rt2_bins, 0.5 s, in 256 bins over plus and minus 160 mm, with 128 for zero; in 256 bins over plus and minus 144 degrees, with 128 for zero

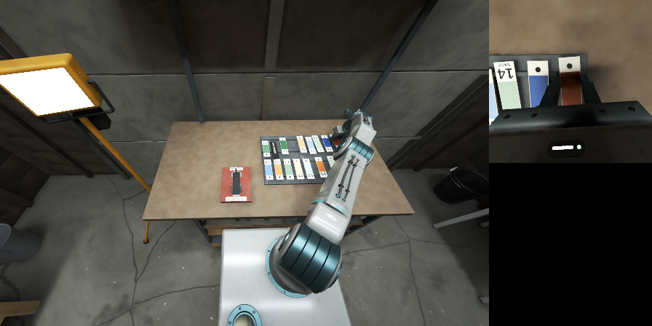R 721 -417 33, 33 3 -94, 7 -100 0, 35. Base. Camera -3 148 795, 59 -2 -81, -3 -100 0

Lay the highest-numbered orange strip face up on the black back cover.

0 109 173 161 128 128 128 197 128 128 128
